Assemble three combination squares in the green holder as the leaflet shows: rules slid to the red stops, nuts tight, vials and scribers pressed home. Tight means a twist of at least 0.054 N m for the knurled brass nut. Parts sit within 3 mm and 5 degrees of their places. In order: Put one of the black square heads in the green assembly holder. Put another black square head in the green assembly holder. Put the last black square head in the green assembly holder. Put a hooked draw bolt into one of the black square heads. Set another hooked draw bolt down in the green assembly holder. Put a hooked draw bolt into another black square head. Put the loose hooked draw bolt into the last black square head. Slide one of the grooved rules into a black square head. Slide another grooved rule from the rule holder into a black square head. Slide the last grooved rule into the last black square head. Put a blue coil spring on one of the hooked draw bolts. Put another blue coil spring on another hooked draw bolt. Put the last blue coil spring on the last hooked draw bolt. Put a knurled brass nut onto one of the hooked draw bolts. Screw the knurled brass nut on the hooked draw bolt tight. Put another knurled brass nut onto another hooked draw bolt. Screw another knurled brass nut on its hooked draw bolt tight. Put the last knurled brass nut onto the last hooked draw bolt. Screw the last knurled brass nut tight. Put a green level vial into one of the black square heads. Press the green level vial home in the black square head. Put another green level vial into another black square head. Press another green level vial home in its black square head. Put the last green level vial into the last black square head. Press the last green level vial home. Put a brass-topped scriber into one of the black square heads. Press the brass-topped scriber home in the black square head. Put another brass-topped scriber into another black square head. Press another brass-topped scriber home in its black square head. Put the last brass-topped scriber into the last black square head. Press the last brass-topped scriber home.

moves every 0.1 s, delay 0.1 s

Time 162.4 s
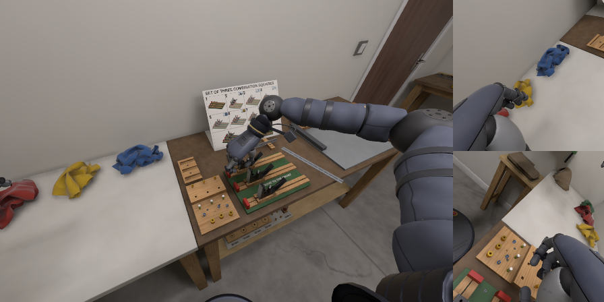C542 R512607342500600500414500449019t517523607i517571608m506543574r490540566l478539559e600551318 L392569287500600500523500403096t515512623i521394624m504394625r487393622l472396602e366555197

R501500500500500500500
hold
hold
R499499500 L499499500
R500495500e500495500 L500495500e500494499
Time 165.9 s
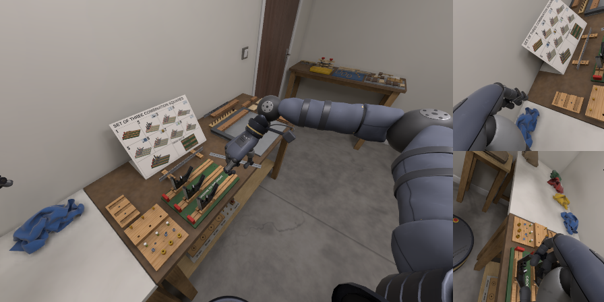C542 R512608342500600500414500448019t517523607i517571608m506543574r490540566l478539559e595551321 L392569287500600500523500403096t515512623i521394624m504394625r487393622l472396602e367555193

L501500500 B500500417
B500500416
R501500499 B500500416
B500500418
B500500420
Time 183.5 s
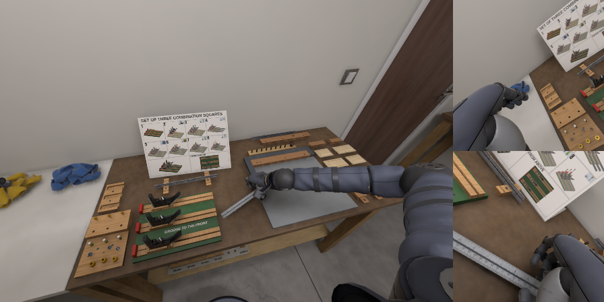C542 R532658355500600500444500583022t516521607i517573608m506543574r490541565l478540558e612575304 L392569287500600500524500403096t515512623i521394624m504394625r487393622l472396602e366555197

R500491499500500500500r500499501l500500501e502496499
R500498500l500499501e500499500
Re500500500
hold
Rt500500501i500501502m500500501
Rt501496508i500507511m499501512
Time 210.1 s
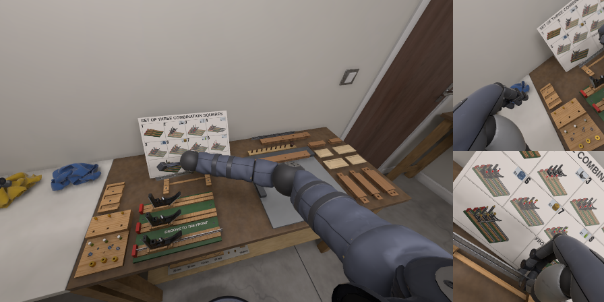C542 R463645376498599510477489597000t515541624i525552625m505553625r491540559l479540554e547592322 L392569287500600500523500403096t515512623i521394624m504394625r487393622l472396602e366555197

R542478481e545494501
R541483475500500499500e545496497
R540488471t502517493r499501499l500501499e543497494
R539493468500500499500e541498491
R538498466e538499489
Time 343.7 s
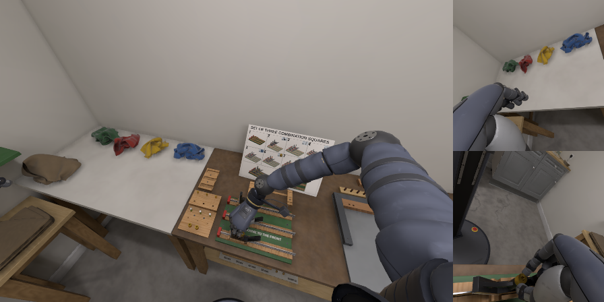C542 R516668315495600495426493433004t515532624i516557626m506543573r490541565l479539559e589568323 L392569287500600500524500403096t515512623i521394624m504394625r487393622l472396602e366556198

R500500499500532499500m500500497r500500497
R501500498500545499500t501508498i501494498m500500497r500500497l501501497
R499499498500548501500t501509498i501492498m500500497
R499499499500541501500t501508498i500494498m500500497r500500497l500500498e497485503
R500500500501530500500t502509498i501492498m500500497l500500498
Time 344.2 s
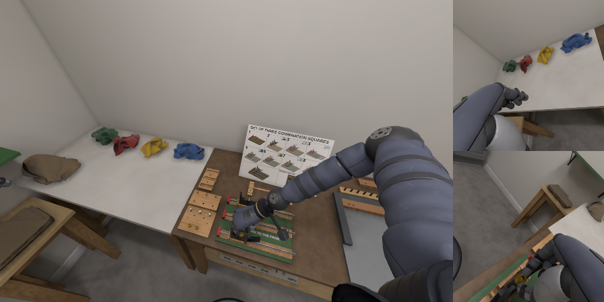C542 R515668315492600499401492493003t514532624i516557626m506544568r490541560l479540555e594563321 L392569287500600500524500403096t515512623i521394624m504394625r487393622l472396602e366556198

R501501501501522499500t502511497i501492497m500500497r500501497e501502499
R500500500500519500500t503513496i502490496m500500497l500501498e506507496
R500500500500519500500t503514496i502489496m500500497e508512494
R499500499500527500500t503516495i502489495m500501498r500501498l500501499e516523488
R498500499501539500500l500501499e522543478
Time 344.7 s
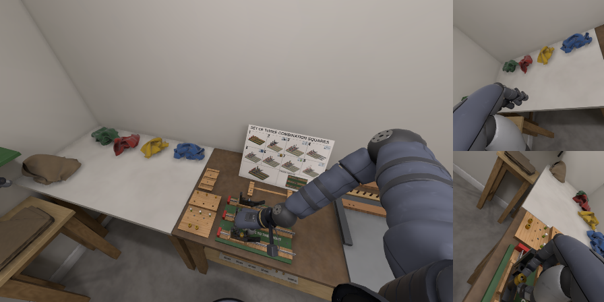C542 R516669316493600502407493535002t514532624i517555625m507544564r490541557l479540552e596564319 L392569287500600500524500403096t515512623i521394624m504394625r487393622l472396602e366556197

R498500499501546500500m500501499e519555473
R499500500500548499500t505515496i501490497r499501499l500501499
R499500500500549500500
R497500500501549500500t506515495
R496500500501549500500e463543498
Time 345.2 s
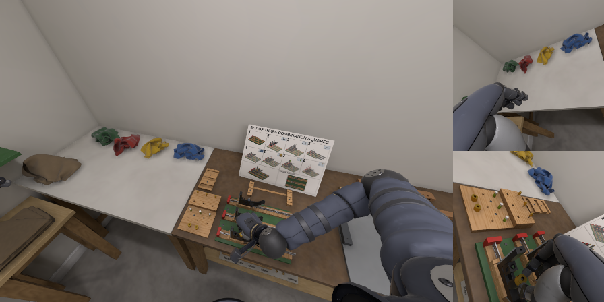C542 R516669316498600506467494594002t513533624i516555625m507545563r490543556l478542551e599588310 L392569287500600500524500403096t515512623i521394624m504394625r487393622l472396602e366556198

R496500500501549500500e458539499
R496500500501545500500e460532498
R496501500500539500500e467527495
R495501500500535500500t508514496i502488495e469515501
R495500501500524500500e474501509
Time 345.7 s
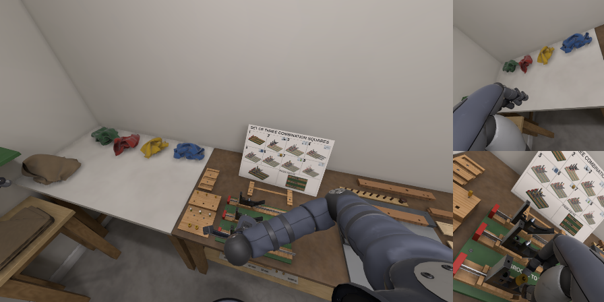C542 R517669315504600505546493589002t510534623i516557626m507545563r490543556l478542551e581606309 L392569287500600500524500403096t515512623i521394624m504394625r487393622l472396602e366556198

R495500502501510500500t510513496e485496508
hold
hold
R496500502t509511497i502488496
Rt504505499i501495498
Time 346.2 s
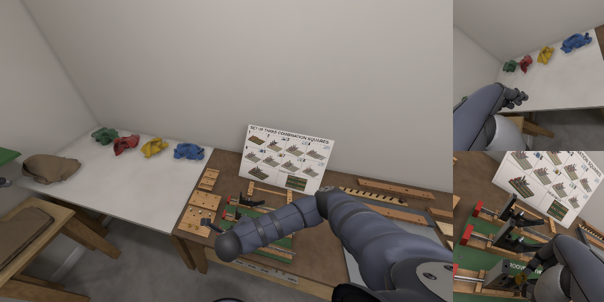C542 R517669315505600505559492581000t512535623i516557625m507545563r490543556l478542551e574607311 L392569287500600500524500403096t515512623i521394624m504394625r487393622l472396602e366556198

Rt499500500i500501500
Rt500498500i500502500
Rt500497500i499502500
Rt501496500i500502500
Rt501497500i500502500
Ri500502499
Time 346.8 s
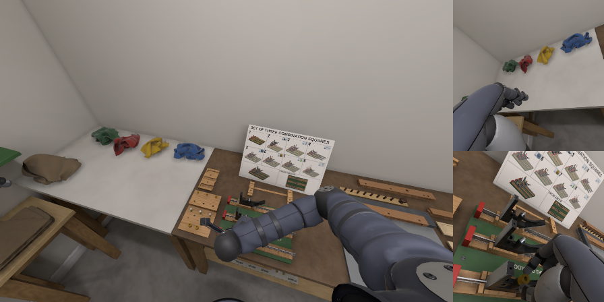C542 R516669315505600506559493581006t511532623i515561626m507545563r490543556l478542551e575607311 L392569287500600500524500403096t515512623i521394624m504394625r487393622l472396602e366556197

Rt501499500i499503499m500500502r500499502l500499501
Rt502499501m500497504r501497503l501497503
Rt503499501m500500505r500498506l500499504
R500500500500485500500i500501501m500498506r500499504l501499503
R500499500500463500500m500500507r500500503l501500506e521475512
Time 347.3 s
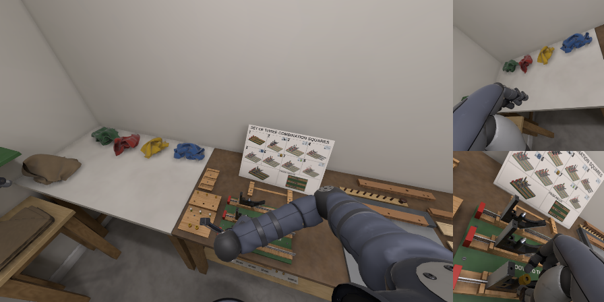C542 R516669315505600506559493581010t513529624i515564625m507543566r490540559l478540553e574607311 L392569287500600500524500403096t515512623i521394624m504394625r487393622l472396602e366556197

R501498500500451501500r500500502
R501499500499449501500m499501504r500500502e535460510
R501500500499448500500r500500502
R500501499499449500500r500500502e541464495
R500500499500463501500r500500502
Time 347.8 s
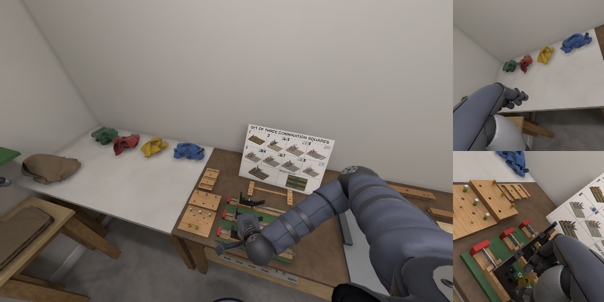C542 R516668316499600507479493598010t514529624i515565626m506543574r490540563l479540559e590589316 L392568287500600500523500403096t515512623i521394624m504394625r487393622l472396602e366556198

R501500500500484501500r500500502
hold
hold
hold
hold
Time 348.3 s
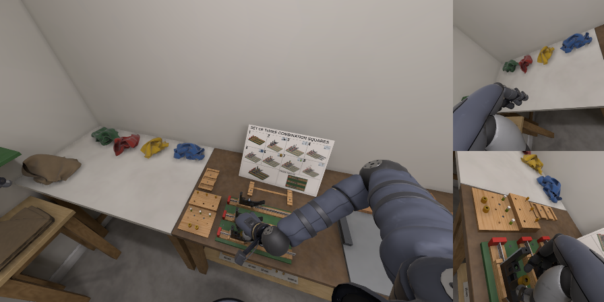C542 R516669315497600506449494586010t514529624i515565626m506543574r490540566l479540559e598583314 L392569287500600500524500403096t515512623i521394624m504394625r487393622l472396602e366556197

hold
R501500499
R501500499
hold
hold
R501500500501500500500t500505500i500493500
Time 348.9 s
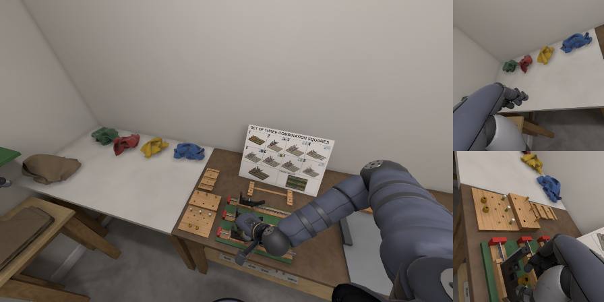C542 R516669315497600506449494586010t514529624i515565626m506543574r490540566l479540559e598583313 L392569287500600500524500403096t515512623i521394624m504394625r487393622l472396602e366556197

R502500501501500501500
Ri501493499
R501500500500503500500t501500500i501493500
R500500500500522500500t501504499i501494499
R499500500500543500500t501510497i501490496m500500498r500500498l500500498e472537500
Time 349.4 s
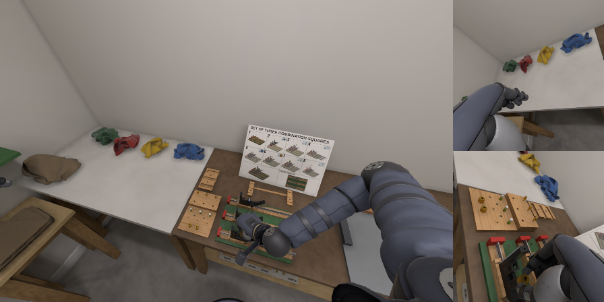C542 R517669316497600507454492589005t515531625i516558627m506544574r490540566l479540559e598583313 L392569287500600500523500403096t515512623i521394624m504394625r487393622l472396602e366556198

R499501499500553500500t501517495i502486494m501500497r500500497
R500500499500551500500t502517495l501500497e462540495
R500500499500533499500t505516495i502487495m500500497r500500497
Rt507515495m500500497r500500497l501500498
Rt508515495m500500497l500500498
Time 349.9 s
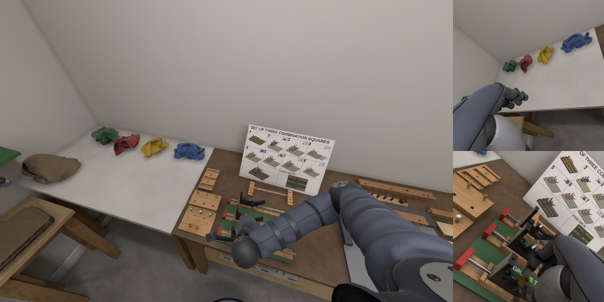C542 R517669315502600507527493596003t510532624i516557626m506544570r490540562l479540556e584601311 L392569287500600500523500403096t515512623i521394624m504394625r487393622l472396602e367556198

Rm500500497r500500497l500500498
R501500500500498500500
R499499500500485500500t507510497i501491497m500500497r500501497l500501498
R499499500500472500500t506509498i501493498m500500497l500501498
R500500500500466500500t506508498i501494498m500500497e524472505
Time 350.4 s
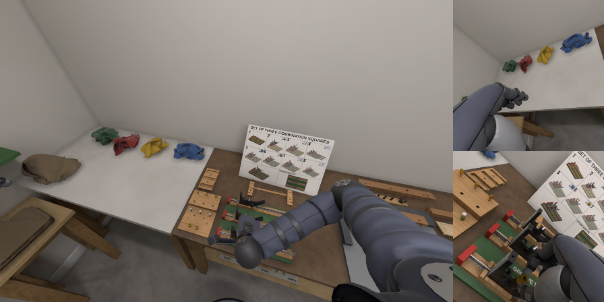C542 R517669315501600507512493599004t514532624i516558626m506544566r490540558l479540553e585600312 L392569287500600500523500403096t515512623i521394624m504394625r487393622l472396602e366556198

R500500500500467501500i501495498m500501498r499501499l500501499
R500499500500479501500t503509498i501493498r499502499
Rt502511497i502491497
R498500500500499500500t500508498i501492498m500500499l500500499
R499500500t500507498i501493498m500499500
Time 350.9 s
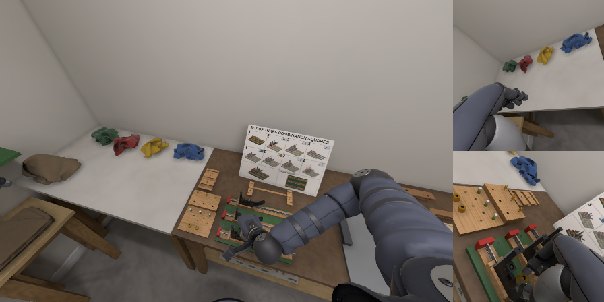C542 R517669315498600507474492596004t517533624i516558626m507545564r490542557l478542552e594590313 L392569287500600500524500403096t515512623i521394624m504394625r487393622l472396602e366556197

Rt501506498i501494498l501500500
Rt501502499i501498499m500500501l500500501
Rt501500500i500501500m500501500
Rt501498500i500502500
Rt500497500i499503500
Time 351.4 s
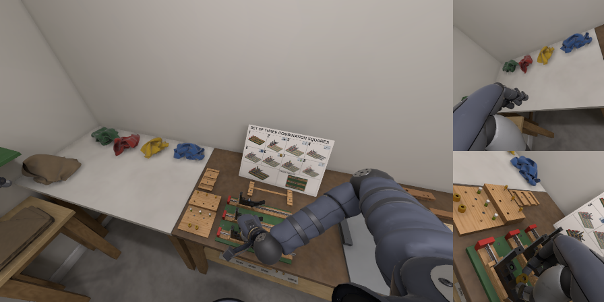C542 R517669315498600507474492596006t516531624i516559626m507545564r490542557l478541552e594590312 L392569287500600500524500403096t515512623i521394624m504394625r487393622l472396602e366556197

Rt500497500i499504500
Ri499504500
Rt499500500i500504500m500501503r500498503l501498503
R500497500i500502500m500499506r501497504l501499503
R498482501500498500500m500499504r500498506l501497504e502490504
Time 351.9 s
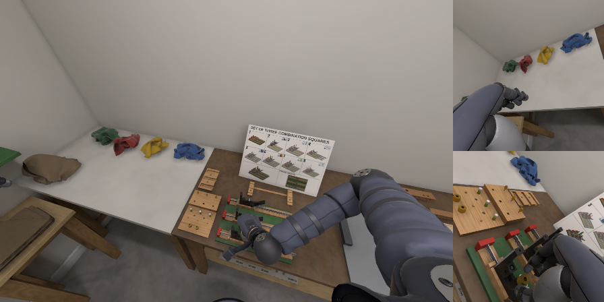C542 R517669315498600507474492596012t516528624i515565626m507546565r490541558l478540553e594590312 L392569287500600500523500403096t515512623i521394624m504394625r487393622l472396602e366556197

R493466502500496500500m500497505r500500505l501498503e502481508
R478467506500494500500m500499504l501499503e489484514
R463478511500492500500m500499504r500500502e474491518
R454495514500491500500r500500502e463499518
R451509515500492500500m499500502l500500501e459505515
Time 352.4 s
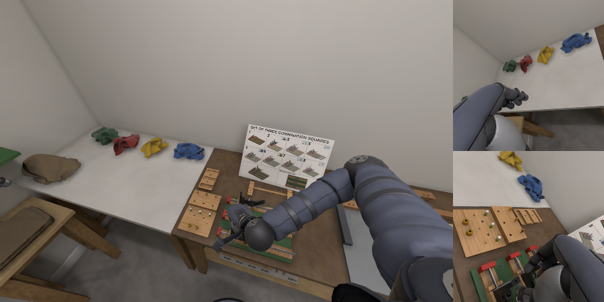C542 R505655319497600507464492593010t515529624i515565626m507543572r490540564l479538558e589584318 L392568287500600500523500403096t515512623i521394624m504394625r487393622l472396602e366556198

R451519515500492500500l500500501e459510510
R453524514500491500500e460512506
R456527513500491500500m500501501l500501501e462513503
R459529512500492500500e464514500
R466531510500493501500e469515497
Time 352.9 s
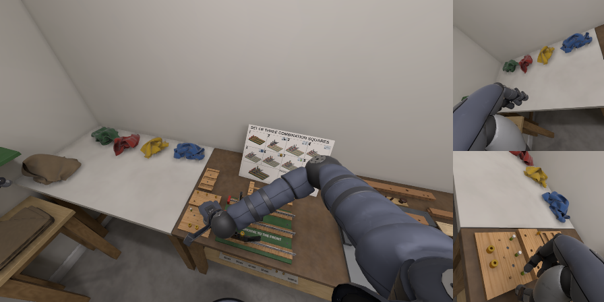C542 R479667327497600506450493586010t515529624i515565626m506543574r490540566l478539559e567589324 L392569287500600500524500403096t515512623i521394624m504394625r487393622l472396602e366556198

R474531508500494501500e476514495
R486520504
R497507501
hold
hold
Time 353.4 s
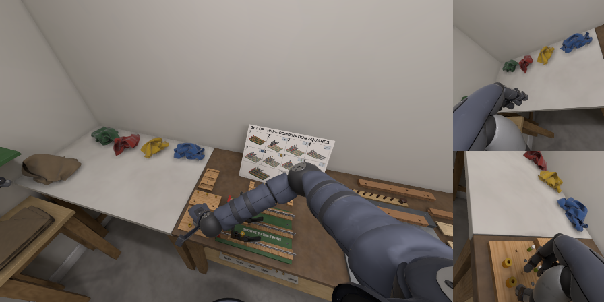C542 R470678329496600506444493583011t515529624i515565626m506544575r490540566l478539560e556594322 L392569287500600500524500403096t515512623i521394624m504394625r487393622l472396602e366556198

hold
hold
R496507498
R494514496
R496516496
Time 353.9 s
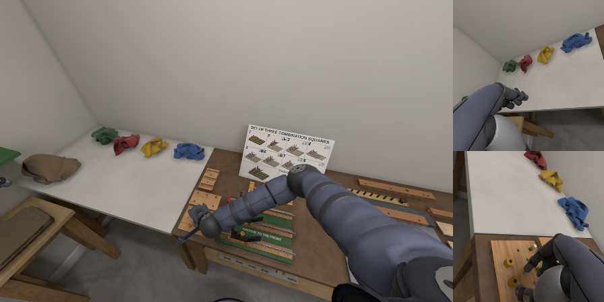C542 R469680329496600506444493583011t515529624i515565626m506544575r490540566l478539560e556595321 L392569287500600500524500403096t515512623i521394624m504394625r487393622l472396602e366556197

R499513499
R500508500
hold
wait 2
Rt500504500i501493499
hold
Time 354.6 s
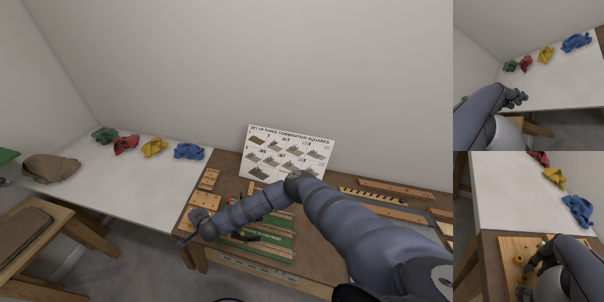C542 R468684328496600506444493583011t515529624i515565626m506544575r490540566l478539560e554599319 L392569287500600500523500403096t515512623i521394624m504394625r487393622l472396602e366556198

Rt500504500i500494500
Rt500504500i500496500
Rt500503499i500498499
Rt500508497i501493497m500500497r500500498l501500498
Rt501513495i502489495r500500497
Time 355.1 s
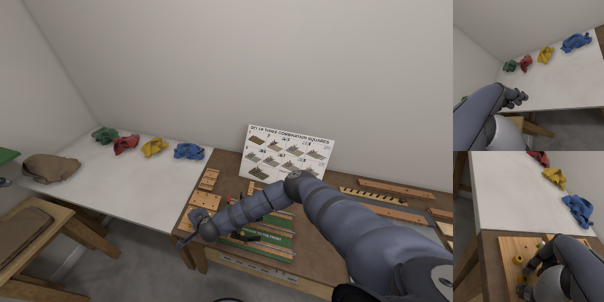C542 R468684328496600506444493583005t515532625i516559626m506544575r490540566l478539560e554599319 L392569287500600500524500403096t515512623i521394624m504394625r487393622l472396602e366556198

Rt501513496i502488496m500500497l501500497
R501495500500496500500m500500497r500500497
R504486500500490500500m500500497r500500497l501500498e508483510
R510478501500483500500m500500497l501500498
R517475502500477500500m500500497r500500497l500500498
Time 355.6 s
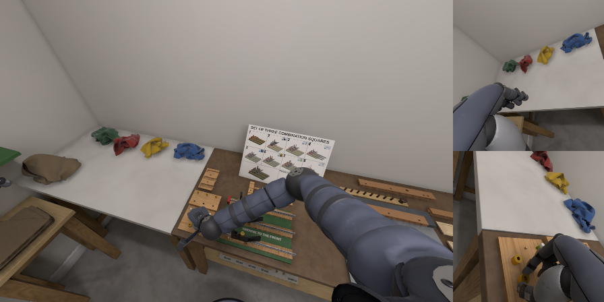C542 R469682328496600506439493579003t515533624i516558625m506544570r490540562l479539556e556596321 L392569287500600500524500403096t515512623i521394624m504394625r487393622l472396602e366556198

R523476503499473500500
R526478503499471500500m500500497r500501497l500500498e526455512
R527479504500471500500
R527480504499471500500m500500497r500501498l500501498
R528482503499471500500
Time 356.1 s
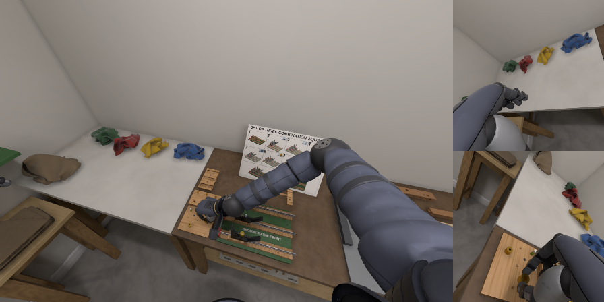C542 R481669330494600503409493540003t515533624i516558625m506544566r490541558l479540553e569574328 L392569287500600500523500403096t515512623i521394624m504394625r487393622l472396602e366556198

R529483504499471500500m500500497r500501499
R530484504499471500500
R530485505500471500500m500501499r500501499l500501499
R530487504500471500500e501477499
R530488504500471499500e506488498
